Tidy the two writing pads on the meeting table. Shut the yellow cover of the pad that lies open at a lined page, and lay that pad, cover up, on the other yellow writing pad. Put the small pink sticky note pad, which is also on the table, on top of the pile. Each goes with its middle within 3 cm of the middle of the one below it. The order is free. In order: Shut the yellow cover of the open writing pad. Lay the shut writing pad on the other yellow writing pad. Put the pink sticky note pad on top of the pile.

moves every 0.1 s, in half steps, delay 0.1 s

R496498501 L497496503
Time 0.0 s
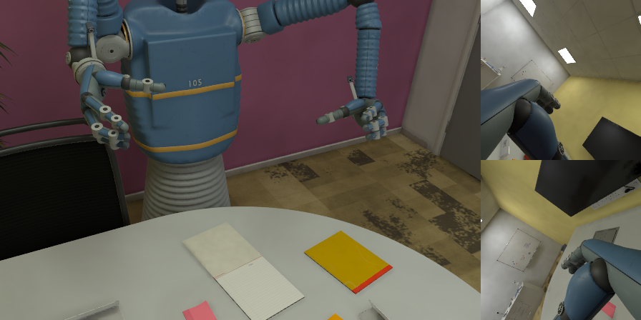C532 R441628516593511466464522409154t526483696i537667699m507668700r478668694e393526621 L589665579423501436442538572154t526517696i537333699m507332700r478331694e613589692

R496498501t511506502i500505498m500501500
Rt559542501i503524489m500514498r499506498
Rt591589479i506545473m500536493r498519493
Rt577626447i508552462m501554481r494546477
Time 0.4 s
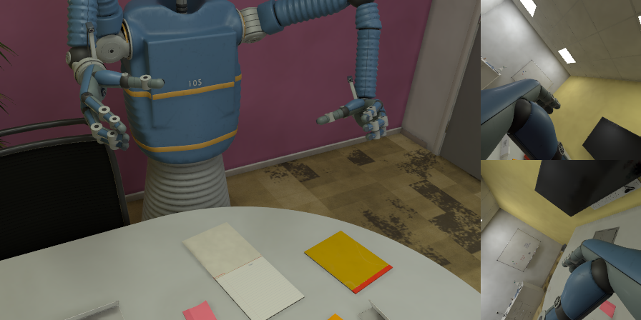C532 R441628516593511466464522409137t590526696i540690688m507686698r477677691e393526621 L589665580423501437442538572154t526517696i537333699m507332700r478331694e613589692

Rt513632427i506534471m501555468r494545474
Rt470593444m501529480r495535474
Rt470542475i502509491m500515486r497514487
Rt487510496i499503496m500503497
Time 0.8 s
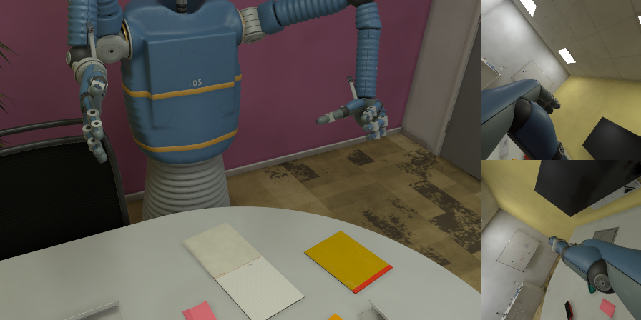C532 R441628516593511466464522409044t600660621i546721664m508738669r470727660e393526622 L589665580423501437442538572154t526517696i537333699m507332700r478331694e613589692

Rt497486511i490467525m499469520r500482514
Rt488465520i484412542m499384528r504421533
Rt471444516i488384530m502343473r509359498
Rt453433498i498400506m504381427r510369435
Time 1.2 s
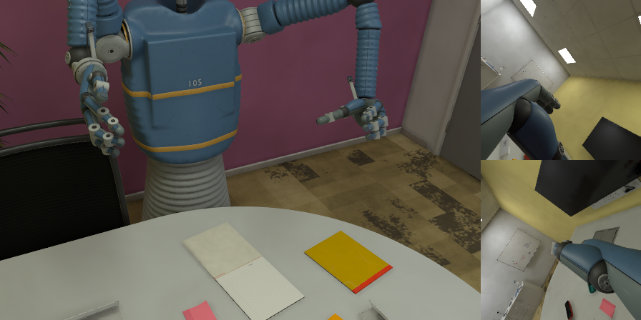C532 R441628516593511466465522409000t582627642i529633705m507616689r474634690e392526621 L589665580423501437442538572154t526517696i537333699m507332700r478331694e613589692

Rt457446488i502447494m504454432r507430422
Rt474472489r503484455
Rt487490492i500498499m500499492r501498488
Rt492498495r500500492 Lt500499500i500501500m500501500r500501500
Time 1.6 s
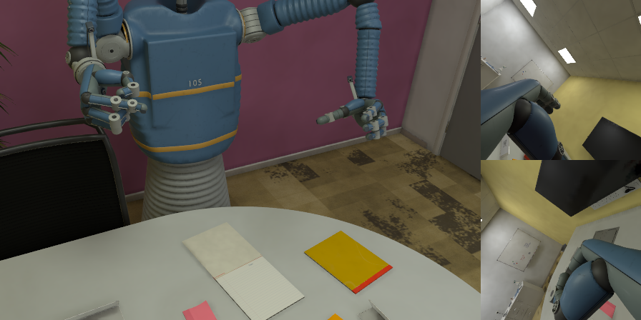C532 R441628516593511466464522409000t542570635i531581700m511570621r482564612e393526621 L589665580423501437442538572154t526517696i537333699m507332700r478331694e613589692

R509514498497498505500t498499495i500496498m500500499r500501494 L480508504498502494500t500498500r500503500
R525536493490496513500t498500497i500499499 L456528510495504484500t500490503i500507502m500506500r500506500
R547566488483494524500i500502500e600544423 L429552517493508472500t500496501i500504501m500501500
R563586482477492532500t499503497e631564408 L408568521491510464500m500501500r500501500
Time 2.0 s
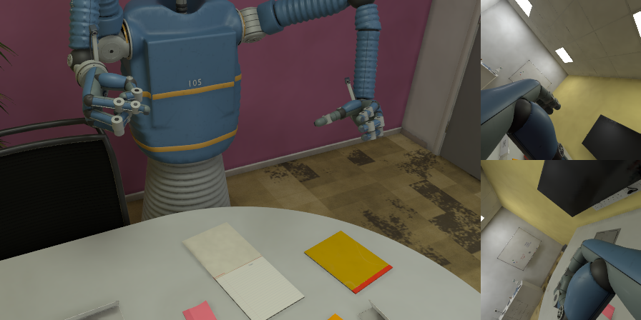C532 R445633515593516467464516408000t540567632i532575698m511570620r482565606e399528616 L584669581422505438446543572148t527511698i537339700m507336700r478337694e613591690

R572600480474492537500t499503497e649578407 L395578524490514459500r500503500
R574604480472492538500t499503497e651590415 L388580527487514456500t500495501i500502501m500503500r500505500
R576606482472490538500t499503497e648596428 L386582528487516456500t500498500i500504500m500504500r500504500
R577606483472490538500t499503498e615594432 L383582531487516456500t500498500m500506500r500504500
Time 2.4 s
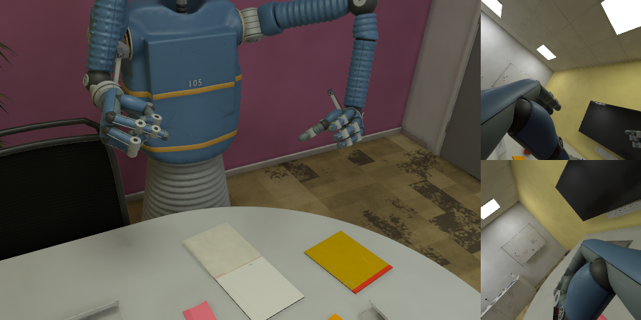C532 R459653511589533468469491405000t539567631i532575698m511570620r482565606e423541603 L564685585421522442465561571143t527509698i537342700m507339699r478341694e613596682

R577608483475490539500t499503498e594590438 L385582530487516456500t500495500i500502499m500505500r500505500
R579608482475492539500t499503498e569584439 L383582528489516455500t500493500i500503499m500505500r500505500
R579606482473492540500t499503498e558582442 L383582528490516456500i500504500m500505500r500505500
R579606482473492540500t499503498e547580444 L383582528490516456500t500500499i500505500m500505500r500504500
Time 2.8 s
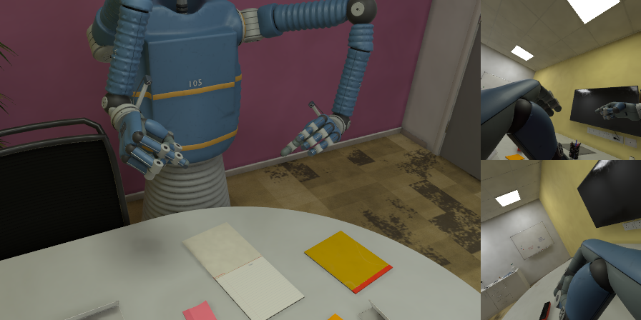C532 R470669508583546467477473406000t538567631i532575698m511570620r482565606e436554593 L548698590424536446484571569131t527502698i537346700m507344699r478347693e610602673

R579606482473490540500i499503501e538580443 L385582530490516456500t500497500i500506500m500505500r500505500
R579606482473490540500e521580437 L385584530489514455500t500496500i500505500m500505500r500504500
R579606482473490540500i500502501e520582439 L396574528491514461500i500505500m500505500r500505500
R579606482473492540500e522586445 L415560523492512468500t500496500i500505500m500505500r500504500
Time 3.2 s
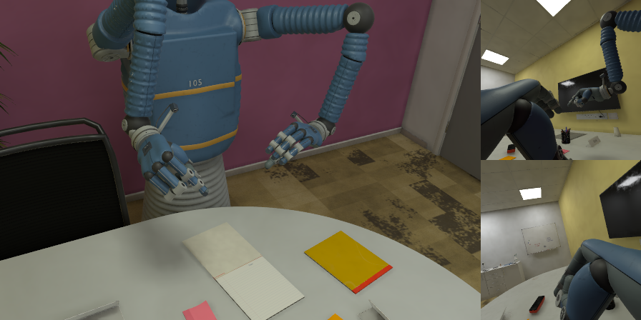C532 R484691504571560463493453412000t537569630i532577699m511570620r482565606e441567584 L529715595432551448509577563120t527498698i537354700m507352699r478354693e606607663

R580606484473492540500e526590450 L443538516495508478500t500496500i500505500m500505500r500505500
R581606485473490540500t500501499i500499500e530594457 L471518508498506488500t499496500i500505500m500505500r500504500
R581606485473490540500e535598464 L488506505t499496500i500505500m500505500r500505500
R581606485473490540500e535602466 Lt500496500i500504500m500505500r500504500
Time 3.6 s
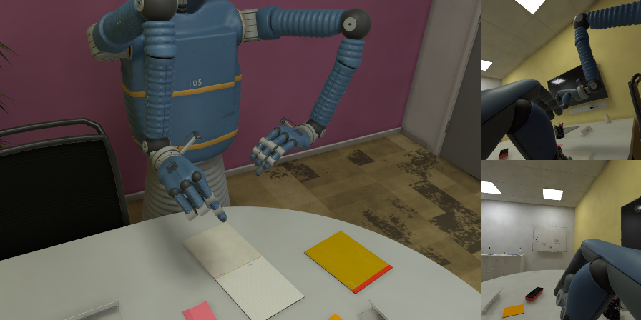C532 R496707501560568457508442419000t537570629i532577698m511570620r482565606e446581578 L524719596434555449516577562110t526494698i537359700m507357699r478359693e604609659

R580608484473490540500e528604464 Lt500496500i500505500m500505500r500505500
R581608483472490538500e527610467 Lt500496500i500504500m500505500
R577608483474490537500e512612461 Lt500496500i500505500m500505500r500505500
R573608484475492536500e517616470 Lt500495500i500504500m500505500
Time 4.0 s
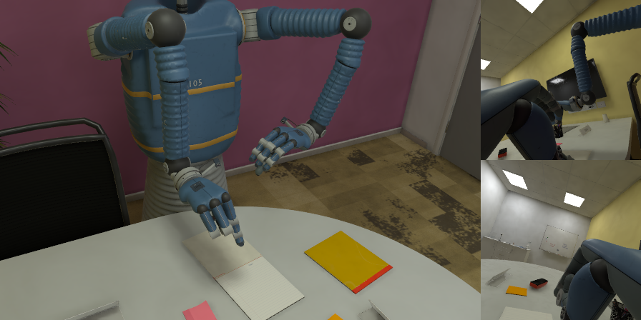C532 R509726498547573449526434429000t537570629i532577698m511570620r482565606e451597573 L524719596434555449517577562099t526489698i537365700m507364699r478364693e603608659

R562610488478494531500e503618466 Li500505500m500505500r500505500
R546610490483494524500e500622469 Lt500495500i500504500m500505500r500504500
R528608493489496514500 Li500505500m500505500r500505500
R511600494 Lt500495500i500504500m500505500r500504500
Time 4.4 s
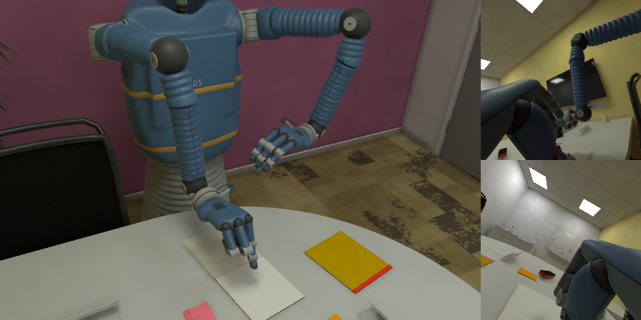C532 R518747496536574443539432438000t537570629i532577698m511570620r482565606e452616568 L524719596434555449517577562086t526483698i537372700m508371700r478371693e603608659

R502582499 Lt500491500i500505500m500505500r500505500
R497560500 Lt500496500
R497534500 Lt500496500
R496516498 Lt500499500
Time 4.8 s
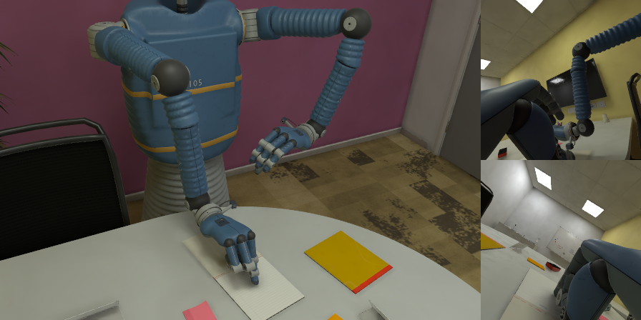C532 R518756496537573442539431439000t537570629i532577698m511570620r482565606e453628567 L524719596434555450517577562076t526477698i537375700m508375700r479374693e603608659

Lt500494500i500503500m500502500
Lt500499500i500501500m499501500
Lt500495500i500503500m499502500
R496508498 Lt500501500i500499500m500499500
hold
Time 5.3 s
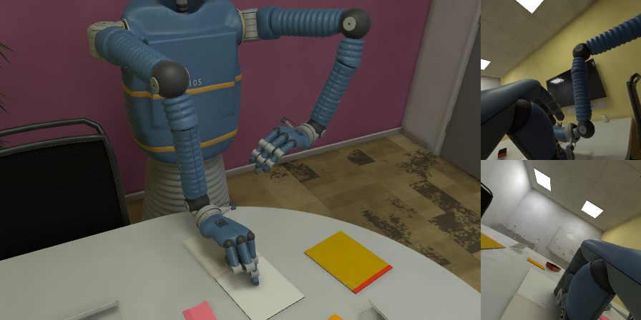C532 R518757496537573442539431439000t537570629i532578699m511570620r482565606e453629567 L524719596434555450517577562071t526473698i536377700m507376700r479375693e603609659

hold
L496496501
Ri500498499 L494494499
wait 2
Ri500499500
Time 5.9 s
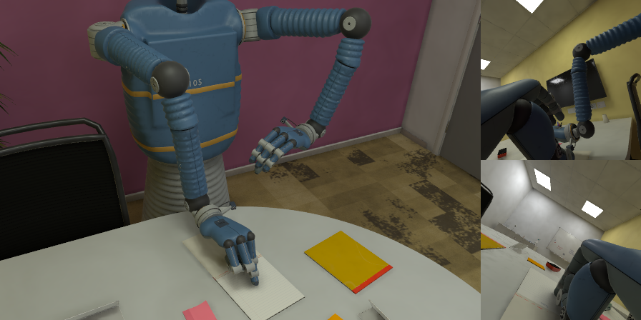C532 R518757496537573442539431439000t537570629i532577698m511570620r482565606e453628567 L524718596434555450517577562073t526475698i536376700m507375700r479375693e603608659

hold
hold
R492508528i500498499 Lt500499500r499503500
R489508556503500503500 Lt500495500i500502500m500501500r499506500
R484508585 Lt500496500i500503500m500503500r500503500
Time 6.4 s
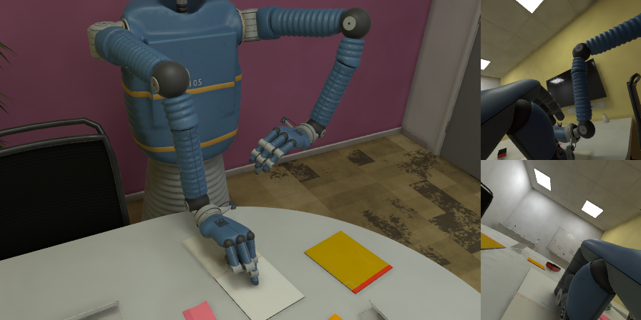C532 R517757498537573442539432438000t537570629i531580699m511570620r482565606e453628568 L524718596434555450517577562071t526473698i536377700m507376700r478378694e603608659

R482508605504500502500i500497499e508498506 Lt500495500i500505500m500505500r500505500
R480508612504500502500e507504505 Lt500496500i500505500m500505500r500505500
R479508613i500496499e493510495 Lt500496500i501505500m500505500r500505500
R482508613504498502500i500495498e499508498 Lt500496500i501505500m500505500r500504500
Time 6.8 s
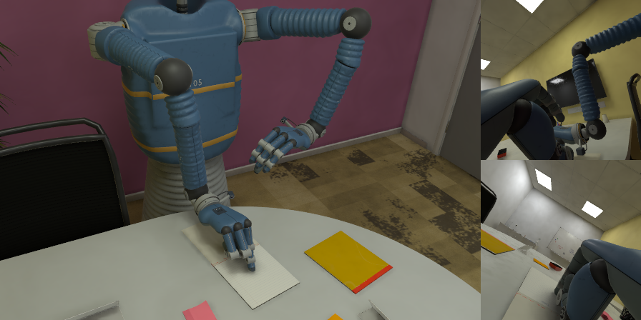C532 R515757515536574442539432438000t537570629i531581700m511570620r482565606e455627569 L524718596433555450517577562059t527468698i537383700m507382699r478384693e603608659

R482508610i501493497e505508503 Lt500496500i500505500m500505500r500505500
R485506598504498502500i501492497e497512497 Lt500496500i500505500m500505500r500505500
R487502578504498502500i501491497e483512486 Lt500495500i500504500m500505500r500503500
R489482550i501491497e472496479 Lt500496499i500502500m500501500
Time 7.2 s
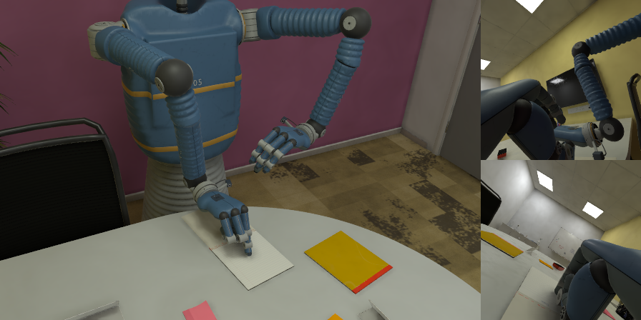C532 R512757531535574443540433437000t537571629i531583700m511570620r482565606e455628569 L524718596433555450517577562048t527463698i537389700m507388699r478389693e603608659

R492460519504496502500i501489496e472464482 L493500501500500497500t500490498i500505499m500502499
R497444477503490500500i501490496e470438483 L472516507497502490500t500498500i500501500m500501500
R499438436503480500500i501493498 L447536515494506479500t500497500i500502500m500502500
R500446402502472499500i500499500 L420558522490508469500t499504501i500498501m500500501
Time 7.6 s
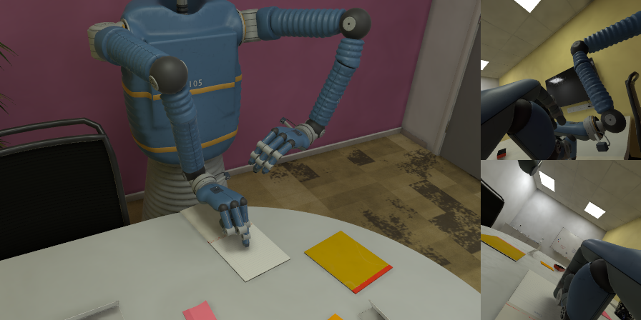C532 R512751531537575445543434438000t537571629i533571696m511570620r482565606e450621566 L521721597435557450521577561041t527457698i537392699m507390699r478389693e602609657

R496460382502466499500i500502501 L401574524490510462500
R496468372502464499500i500502501 L397584525491512461500
R496470369502464499500 L401588524491512464500t500501500
R496472369502464499500 L420592519493510469500
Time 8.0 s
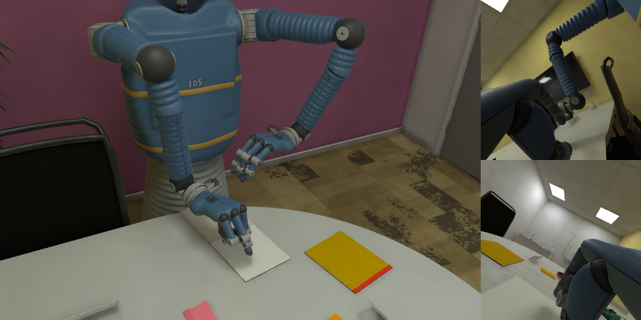C532 R513746512547575454554434447000t537570629i532576698m511570620r482565606e441614561 L506735600446567449540574555044t526460698i537391700m507390700r478389693e596617647

R496472369500464500500 L438596512495508478500
R494472370500466500500 L460596505497504487500
R494472376498468501500 L475592497
R495476396498474501500 L486576496
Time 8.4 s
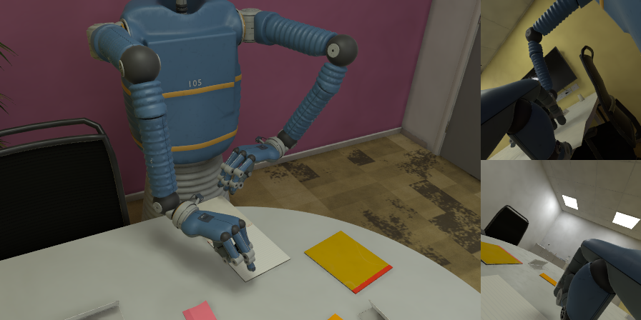C532 R514743492556576465564435459000t537570629i532577698m511570620r482565606e432615556 L497751601451570449549571551044t526460698i537391700m507390700r478389693e590631640

R493480423498482501500 L492556496
R493486454499490498500 L497532500
L498514501500500497500
hold
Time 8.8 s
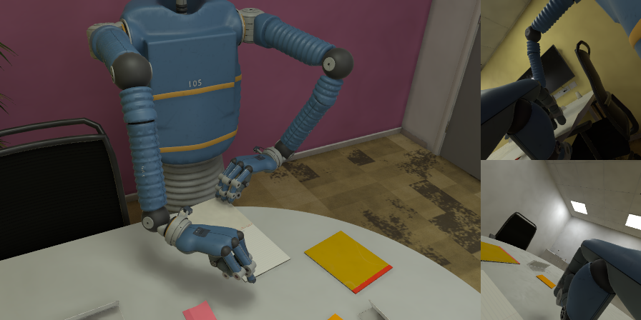C532 R514741482559576471567435465000t537570629i532577698m511570620r482565606e428618554 L496758601451570449549571551044t526460698i537391700m507390700r478389693e589638639

hold
hold
R498496501498502501500
hold
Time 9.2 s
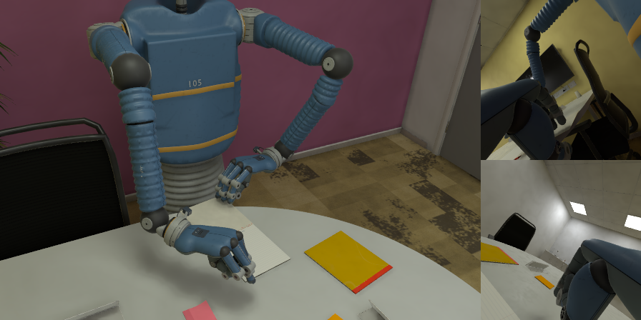C532 R514741481558575470567434465000t537570629i532577698m511570620r482565606e428618554 L497759601451571449549570551044t526460698i537391700m507390700r478389693e588638639

hold
hold
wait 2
R500492503 L501496504
hold
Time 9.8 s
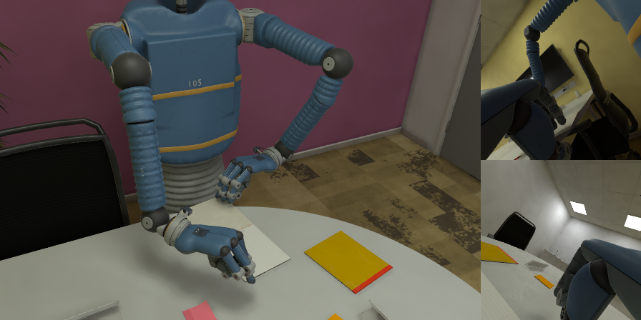C532 R514741481558576470567435465000t537570629i532577698m511570620r482565606e428618554 L497759601451571449549570551044t526460698i537391700m507390700r478389693e589638639

hold
hold
hold
L480498485
L463496471
